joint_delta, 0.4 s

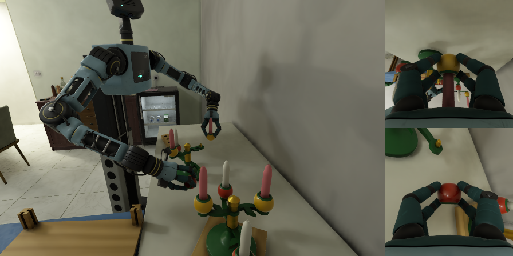R joints -26 49 9 93 100 -39 -29, 445 -394 106, 65 43 -62, 75 -26 61, 28, tips 19 -21 131, 19 23 131, -19 24 131, -19 -21 131. L joints 53 29 -76 84 -98 54 45, 482 -7 135, 2 -57 -82, 100 3 1, 26, tips 19 20 131, 19 -22 131, -19 -23 131, -19 21 131. Torso joints 835. Base. Camera 584 -953 532, -20 92 -35, 98 20 -2

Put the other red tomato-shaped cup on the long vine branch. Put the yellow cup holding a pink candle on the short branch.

R534512484560444442076485t499511497i500483495m500482495r500516495 L555409497491507561524485t500490497i500516495m500517494r500484495
